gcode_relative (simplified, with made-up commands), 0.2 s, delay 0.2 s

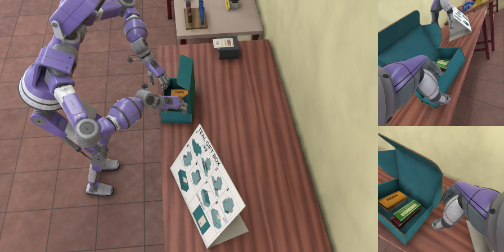R 547 -159 941, 7 29 -96, 97 20 13, 59, tips 15 9 125, 21 83 125, 4 84 125, -13 84 122. L 445 58 869, 7 -13 -99, -79 60 -14, 59, tips 15 -9 124, 21 -84 125, 4 -83 125, -12 -85 121. Base. Camera 692 -1403 2399, -4 62 -79, 100 4 -2

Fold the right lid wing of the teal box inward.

T1 G91 G1 X0.0 Y0.0 Z0.0 A0.0 B0.0 C0.0 S59.6
T2 G91 G1 X0.0 Y0.0 Z0.0 A0.0 B0.0 C0.0 S64.4
T2 M100 (middle) -0.2 -1.9 0.1
